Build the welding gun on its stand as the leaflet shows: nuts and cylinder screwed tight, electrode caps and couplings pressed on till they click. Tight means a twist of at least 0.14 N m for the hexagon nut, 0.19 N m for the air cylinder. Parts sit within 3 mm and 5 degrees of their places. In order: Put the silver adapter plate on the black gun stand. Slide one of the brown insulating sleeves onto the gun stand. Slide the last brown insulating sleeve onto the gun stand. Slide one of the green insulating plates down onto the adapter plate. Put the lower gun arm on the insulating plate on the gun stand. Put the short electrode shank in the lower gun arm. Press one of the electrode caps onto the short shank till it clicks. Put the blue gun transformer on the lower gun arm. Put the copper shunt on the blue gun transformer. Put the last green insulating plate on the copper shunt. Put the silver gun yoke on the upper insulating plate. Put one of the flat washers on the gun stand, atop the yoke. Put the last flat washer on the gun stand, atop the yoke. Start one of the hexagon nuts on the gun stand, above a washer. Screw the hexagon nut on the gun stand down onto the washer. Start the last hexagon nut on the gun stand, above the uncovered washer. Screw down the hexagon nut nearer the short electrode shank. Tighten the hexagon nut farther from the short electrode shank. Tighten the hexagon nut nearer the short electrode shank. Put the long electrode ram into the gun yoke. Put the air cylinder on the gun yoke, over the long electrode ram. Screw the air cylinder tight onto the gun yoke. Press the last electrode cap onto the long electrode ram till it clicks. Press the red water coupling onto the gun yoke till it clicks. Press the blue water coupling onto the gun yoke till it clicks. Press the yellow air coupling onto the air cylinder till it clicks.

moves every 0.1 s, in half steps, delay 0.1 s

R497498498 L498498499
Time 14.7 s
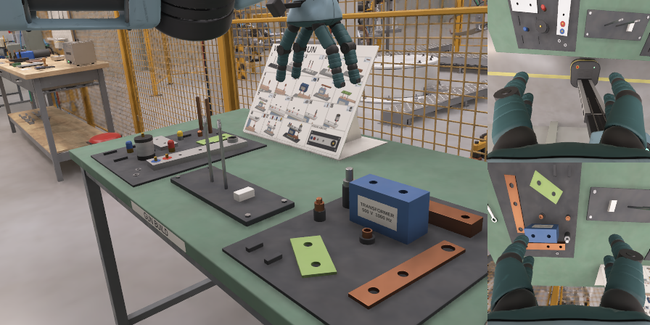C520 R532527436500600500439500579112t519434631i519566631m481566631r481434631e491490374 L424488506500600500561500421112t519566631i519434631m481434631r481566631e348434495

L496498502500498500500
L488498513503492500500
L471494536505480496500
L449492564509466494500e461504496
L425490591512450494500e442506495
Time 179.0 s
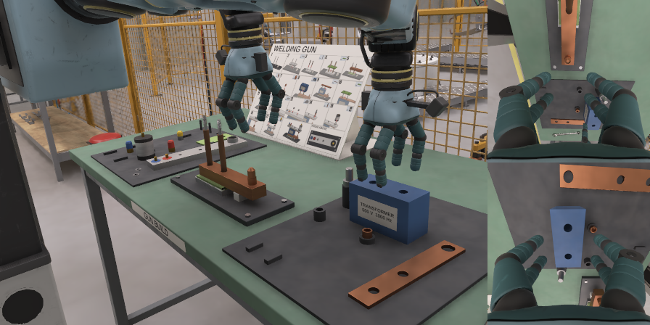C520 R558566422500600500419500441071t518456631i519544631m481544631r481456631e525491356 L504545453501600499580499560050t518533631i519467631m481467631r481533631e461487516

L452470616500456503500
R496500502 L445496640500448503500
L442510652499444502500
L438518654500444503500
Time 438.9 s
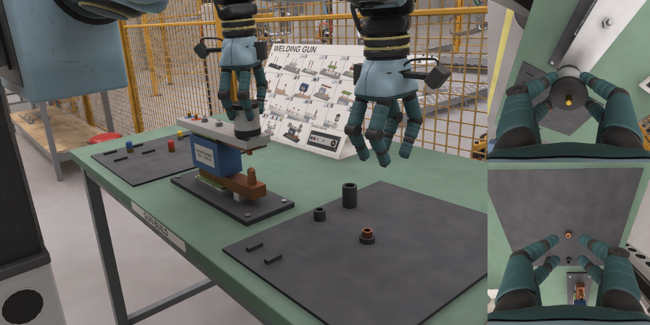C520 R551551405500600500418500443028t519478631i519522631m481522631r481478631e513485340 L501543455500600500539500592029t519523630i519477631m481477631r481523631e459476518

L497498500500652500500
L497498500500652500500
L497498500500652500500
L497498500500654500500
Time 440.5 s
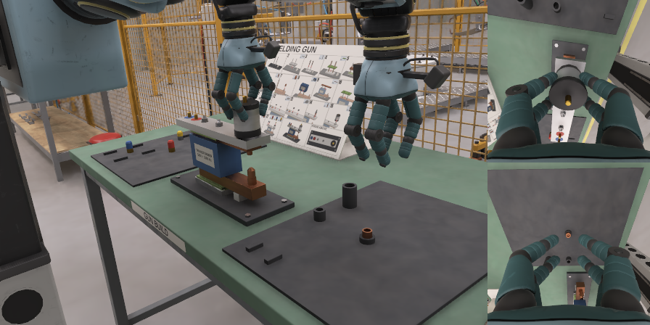C520 R551551405500600500418500443028t519478631i519522631m481522631r481478631e513485340 L501543455500600501419500442029t519522630i519477631m481476631r481523631e460481518

L496498499499652502500
L496498499499652502500
L496498499499644502500
L496498499500604500500
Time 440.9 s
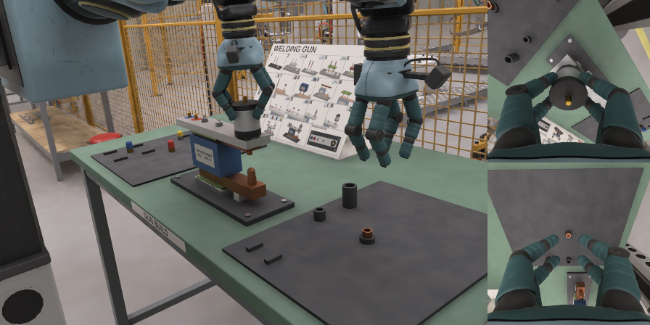C520 R551551405500600500418500443028t519478631i519522631m481522631r481478631e513485340 L501543455500600500404500526029t519522630i519477631m481476631r481523631e460481519

hold
L497498498500520500500
hold
hold
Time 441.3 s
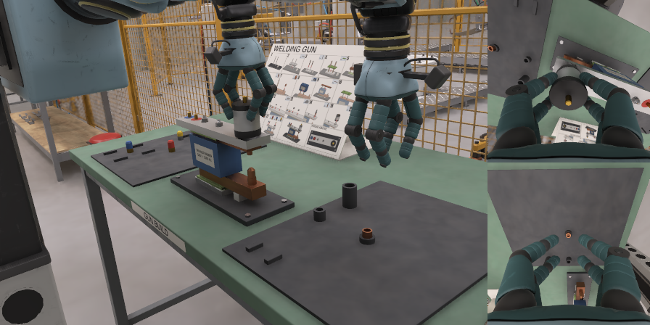C520 R551551405500600500418500443028t519478631i519522631m481522631r481478631e513485340 L501543455500600500418500558029t519522630i519477631m481476631r481523631e460482519

Lt499484494i501527488m501528487r501473488
Lt499492497i501514495m501515495r501486495
Lt500499500i500499500m500499500r500499500
Lt500502500i500497500m500498500r500502500
Lt500503500i500496500m500496500r500503500
Lt500506500i500493500m500494500r500507500
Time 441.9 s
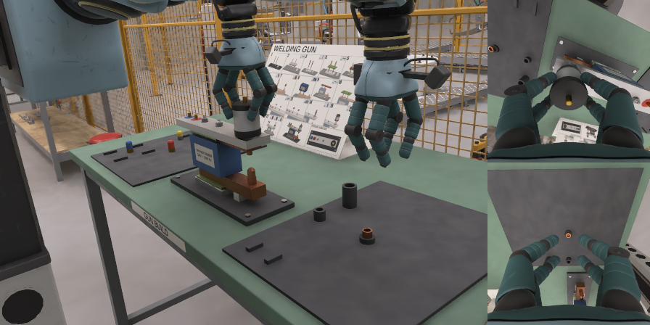C520 R551551405500600500418500443028t519478631i519522631m481522631r481478631e513485340 L501543455500600500418500558033t519524630i519475631m481475631r481525631e460482519

Lt500507500m500493500r500507500
Lt500505501m500495500r500507500
Lm500498500r500503500
L496500502500474500500r500501500
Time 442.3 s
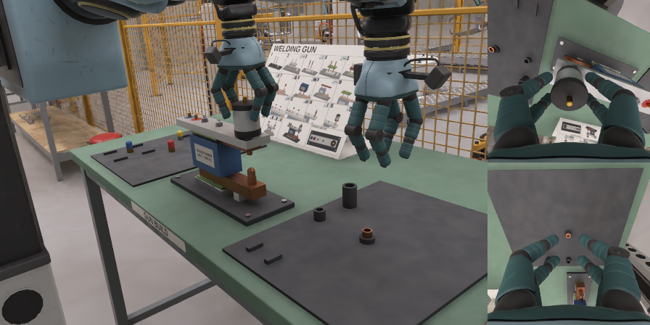C520 R551551405500600500418500443028t519478631i519522631m481522631r481478631e513485340 L501543455500600500418500558046t519531631i519469631m481468631r481532631e460482519

L497498500500426500500r500499500
L497498500500384500500
L497498500501360498500
L497500500501352498500
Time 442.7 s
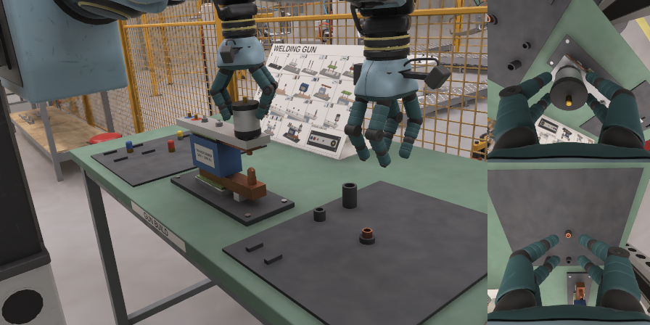C520 R551551405500600500418500443028t519478631i519522631m481522631r481478631e513485340 L501543455500600500404499528047t519532631i519468631m481468631r481532631e460482518

L497500500500350497500
L499500502498350499500
L499498502498348499500
L499498502500348500500
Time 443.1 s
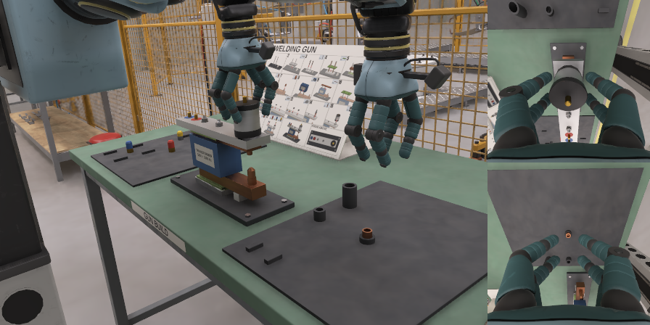C520 R551551405500600500418500443028t519478631i519522631m481522631r481478631e513485340 L501543455500600500424500435047t519532631i519468631m481468631r481532631e460481519

L497498500500348500500
L497498500500350500500
L496500502501350498500
L496500502501350498500
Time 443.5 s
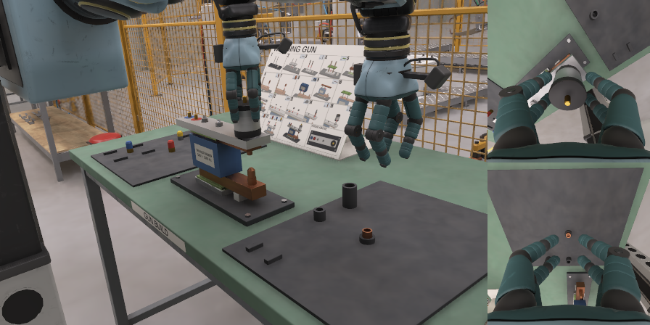C520 R551551405500600500418500443028t519478631i519522631m481522631r481478631e513485340 L502543455500600500502500400047t519532631i519468631m481468631r481532631e460481518

L496500502501350498500
L496498502500348500500
L496498502500348500500
L497498500500348500500
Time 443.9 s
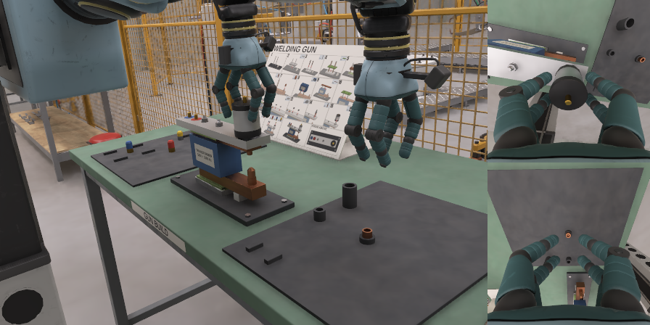C520 R551551405500600500418500443028t519478631i519522631m481522631r481478631e513485340 L501543455500600500579500438047t519532631i519468631m481468631r481532631e460480519

L497500500500350500500
L497500500500376500500t499488500i500511500m500512500r500488500
L497500500500422500500
Lt500487500i500511500m500512500r500488500
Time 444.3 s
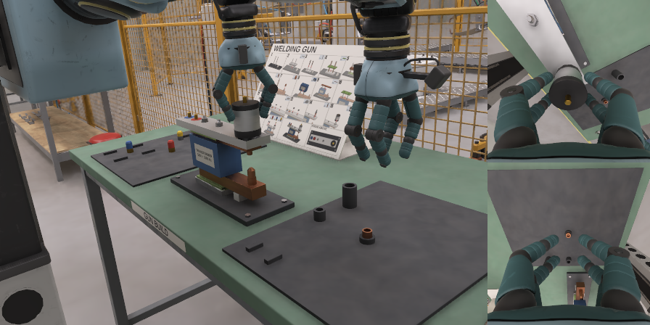C520 R551551405500600500418500443028t519478631i519522631m481522631r481478631e513485340 L502543455500600500599500514038t519526631i519472631m481473631r481528631e460479519

L497498500t500499499i500501500m500502499r500499499
Lt500492497i500511497m500513496r500489496
Lt500485494i500523492m500524491r500478492
Lt500480492i500530488m500531487r500471488
Lr500473488
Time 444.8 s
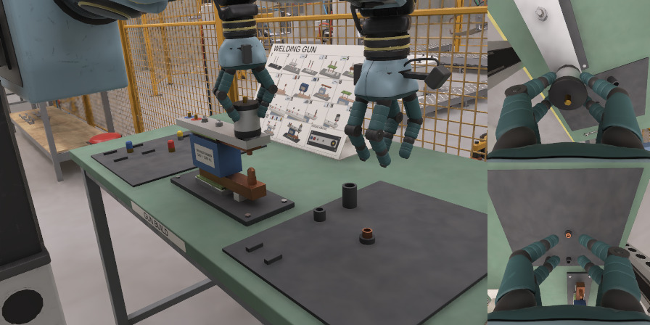C520 R551551405500600500418500443028t519478631i519522631m481522631r481478631e513485340 L502543455499600500597501523030t519522631i519476631m481475631r481523631e460479518

Li500528488
hold
L497498500501524498500r500474489
L497498500501568498500
L497498500500610500500
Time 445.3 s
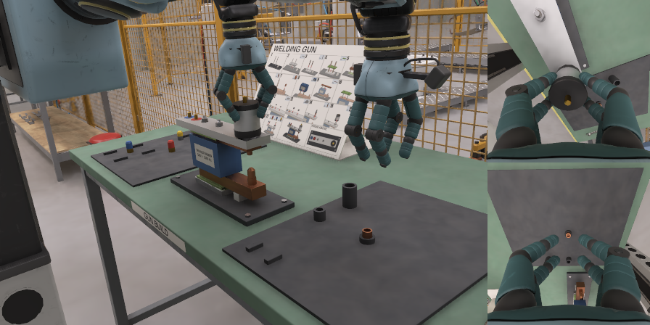C520 R551551405500600500418500443028t519478631i519522631m481522631r481478631e513485340 L502543455500600500599500516029t519522630i519476631m481476631r481522631e460479518

L497498500500632500500
L497498500500638500500
L497498500498640499500
L497498500498642499500
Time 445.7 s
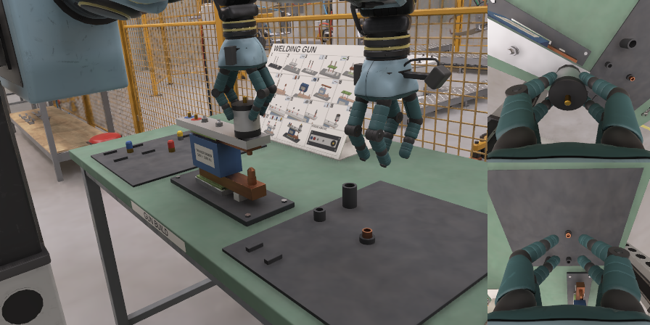C520 R551551405500600500418500443028t519478631i519522631m481522631r481478631e513485340 L502544455499600501583501445029t519522630i519476631m481476631r481522631e460480518

L497498500498642499500
L497498500500642500500
L497498500500642500500
L498498499500642500500
